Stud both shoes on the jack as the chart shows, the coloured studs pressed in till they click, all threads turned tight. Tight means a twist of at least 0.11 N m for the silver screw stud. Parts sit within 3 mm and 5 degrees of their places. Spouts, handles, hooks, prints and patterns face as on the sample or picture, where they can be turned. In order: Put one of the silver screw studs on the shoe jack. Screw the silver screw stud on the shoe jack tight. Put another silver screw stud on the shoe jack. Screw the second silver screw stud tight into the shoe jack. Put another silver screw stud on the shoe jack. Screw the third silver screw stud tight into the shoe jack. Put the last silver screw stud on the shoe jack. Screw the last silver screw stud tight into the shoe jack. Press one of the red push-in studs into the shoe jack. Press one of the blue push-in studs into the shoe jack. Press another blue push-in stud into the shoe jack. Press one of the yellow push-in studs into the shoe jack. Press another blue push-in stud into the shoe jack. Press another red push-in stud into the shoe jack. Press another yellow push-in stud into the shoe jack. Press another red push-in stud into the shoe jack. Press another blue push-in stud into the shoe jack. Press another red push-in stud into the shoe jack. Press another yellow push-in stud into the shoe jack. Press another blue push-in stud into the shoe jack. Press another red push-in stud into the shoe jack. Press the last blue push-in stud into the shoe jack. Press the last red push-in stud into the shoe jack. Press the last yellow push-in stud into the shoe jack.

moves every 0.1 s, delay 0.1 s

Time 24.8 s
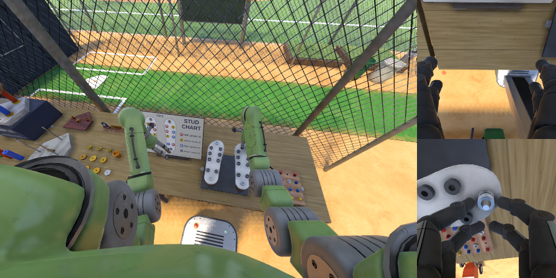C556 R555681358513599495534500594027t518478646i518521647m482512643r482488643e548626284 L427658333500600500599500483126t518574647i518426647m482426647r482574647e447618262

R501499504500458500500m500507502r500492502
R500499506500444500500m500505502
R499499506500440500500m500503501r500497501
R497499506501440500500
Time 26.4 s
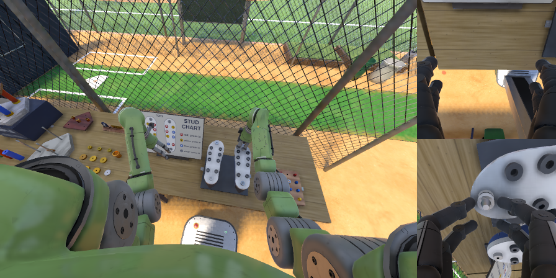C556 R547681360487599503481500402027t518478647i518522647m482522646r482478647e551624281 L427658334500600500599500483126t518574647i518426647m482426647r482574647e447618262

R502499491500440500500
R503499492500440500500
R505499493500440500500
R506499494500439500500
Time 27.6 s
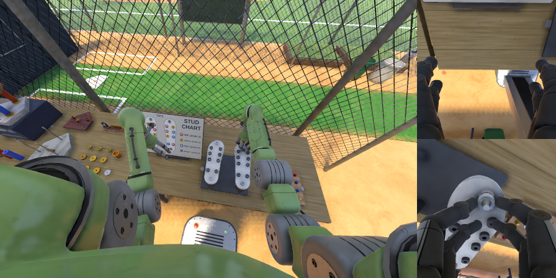C556 R552681356504599486596500529019t518482646i518518647m482515646r482486646e549612287 L427658334500600500599500483126t518574647i518426647m482426647r482574647e447618262

Rt500523489i500468483m500473485r500527485
R499499499500507500500i500469484m500481489r500519489
R496498499501530500500t500523489i500468484m500481490r500519489
R494498499501550500500
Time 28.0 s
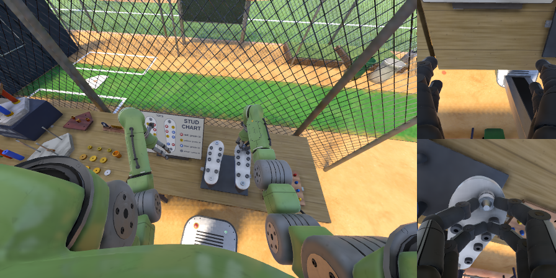C556 R551681355501599486599500510015t518485646i518517646m482505642r482495642e549613287 L427658333500600500599500483126t518574647i518426647m482426647r482574647e447618262

R493499500500559500500t500522490
R493499502500561500500
R494499503500561500500
R495499504500561500500
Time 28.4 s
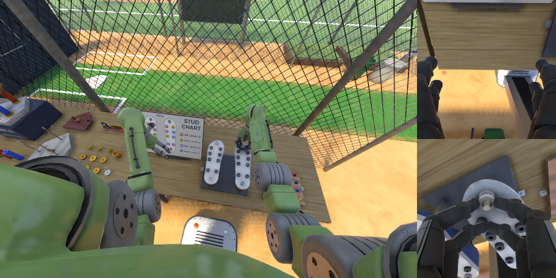C556 R548681356492599489579500438015t518485646i518517646m482505642r482495642e550616286 L427658333500600500599500483126t518574647i518426647m482426647r482574647e447618262

R497499505500561500500
R498499506500561500500
R500499506501560500500
R501499506501561500500
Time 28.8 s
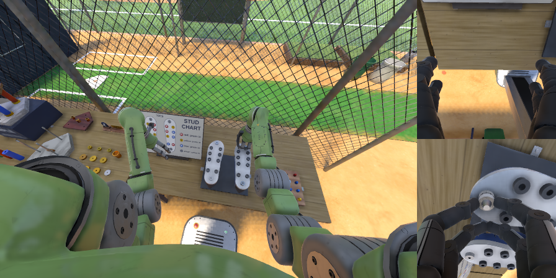C556 R547681359486599500501500400015t518485646i518516646m482505642r482495642e551622283 L427658333500600500599500483126t518574647i518426647m482426647r482574647e447618262

R503499506500561500500
R504499505500561500500
R506499504500561500500
R507499503500561500500
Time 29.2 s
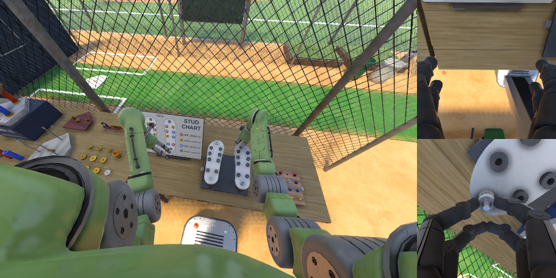C556 R548681363492599511423501437015t518484646i518516646m482505642r482495642e550627279 L427658333500600500599500483126t518574647i518426647m482426647r482574647e447618262

R507499501500561500500
R508498499500561500500
R508499498500561500500
R507499496500561500500
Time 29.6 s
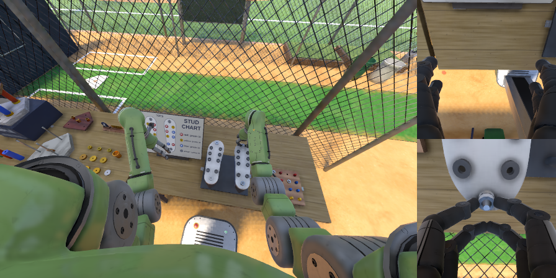C556 R552681363505599513405501532015t518485646i518516646m482505642r482495642e549629279 L427658333500600500599500483126t518574647i518426647m482426647r482574647e447618262

R506498494501561500500
R505498493501561500500
R504499492500560500500
R502499492500560501500t500515494i500478491m500487494r500513494
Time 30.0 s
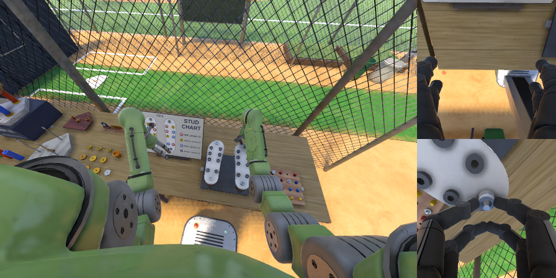C556 R555681361514599505466500594015t518485646i518516646m482505642r482495642e548629281 L427658333500600500599500483126t518574647i518426647m482426647r482574647e447618262

R500498491500561501500t500504499i500495499m500497499r500503499
R500499492500554500500t500499500i500501500m500501500r500499500
R500499495500531500500t500499500i500501500m500501500
R500499498500510500500t500499499i500502499m500502499r500499499
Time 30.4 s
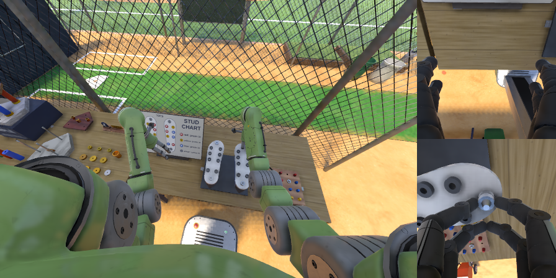C556 R555681358513599495536500593020t518482647i518518647m482507643r482493643e548627284 L427658333500600500599500483126t518574647i518426647m482426647r482574647e447618262

Rt500498500i500502500m500502500r500498500
Rt500496499i500504499m500508501r500492501
Rt501496500i500503500m500510503r500489503
Rt501498500m500510503r500489503
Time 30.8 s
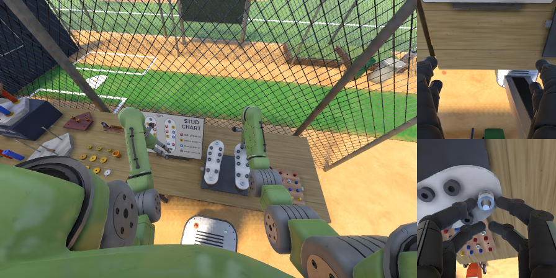C556 R555681358513599495537500593025t518479646i518521646m482512643r482489643e548627284 L427658333500600500599500483126t518574647i518426647m482426647r482574647e447618262

R500499499500498500500m500507503r500492503
R501499501500481500500m500505501
R501500504500458500500m500503501
R500500506500445500500
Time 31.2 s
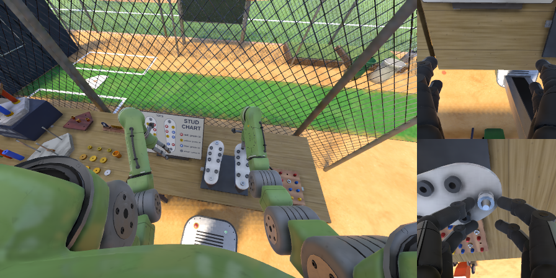C556 R555681359514599497518500598028t519478647i518522646m482520646r482479646e548627284 L427658333500600500599500483126t518574647i518426647m482426647r482574647e447618262

R499499506500442500500r500499500
R498499505500441500500
R497500505500441500500
R495499504501442500500
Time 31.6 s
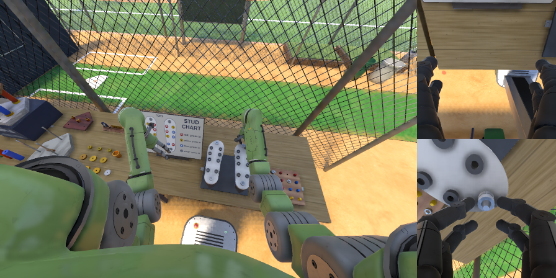C556 R554681362511599508437501578028t519478647i518522646m482521646r482479646e548629281 L427658334500600500599500483126t518574647i518426647m482426647r482574647e447618262

R494499503501442500500
R493500501500441500500
R493499500500441500500
R493499497500442500500
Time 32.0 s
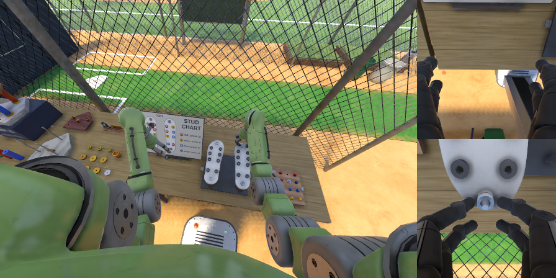C556 R550681364499599514400500491028t519478647i518522646m482521646r482478646e549629278 L427658334500600500599500483126t518574647i518426647m482426647r482574647e447618262

R493499496500442500500
R494500495500441500500
R496499494500441500500
R497499492500441500500
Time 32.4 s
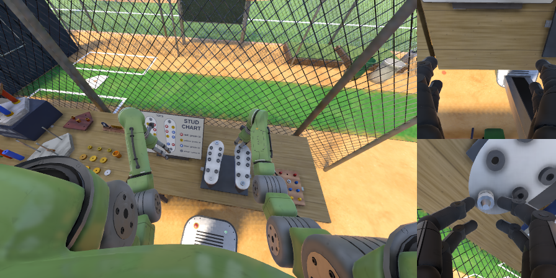C556 R548681362490599509434500425028t519478647i518522646m482521646r482478646e550628279 L427658334500600500599500483126t518574647i518426647m482426647r482574647e447618262

R498499492500441500500
R499500491500441500500
R500499492500442500500t500502500i500499500m500499500r500501500
R502498492500442500500t500507500i500493500m500493500r500507500
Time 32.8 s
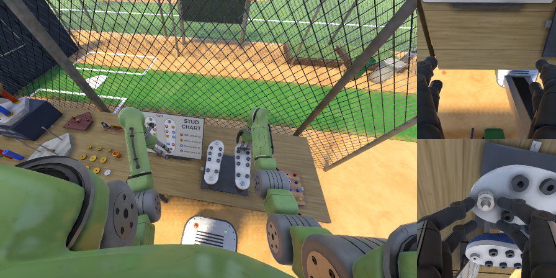C556 R547681359486599498514500401027t519478647i518522646m482521646r482478646e551624282 L427658334500600500599500483126t518574647i518426647m482426647r482574647e447618262

R504499492500443500500t500511500i500489500m500489500r500511500
R503500494500460500500t500508497i500488496m500488496r500512496e499487505 Le500501501
Rt500522488i500469483m500470483r500530483
R501499498500497500500t500535477i500453464m500458467r500542467
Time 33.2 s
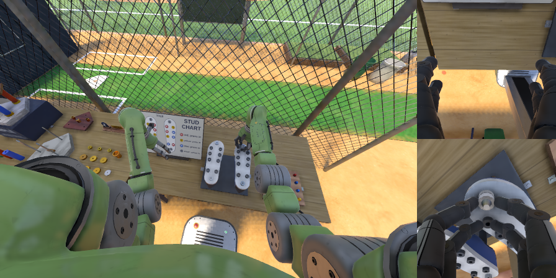C556 R548682356491599490573500431017t519483647i518517647m482510644r482490644e551619285 L427659333500600500599500483126t518574647i518426647m482426647r482574647e447619262

R500499499t500538473i500450458m500461466r500539466
R500498499501502500500t499539473i500449458m500461467r500539467
R499498501501520500500m500461468r500539468
R498498504500543500500
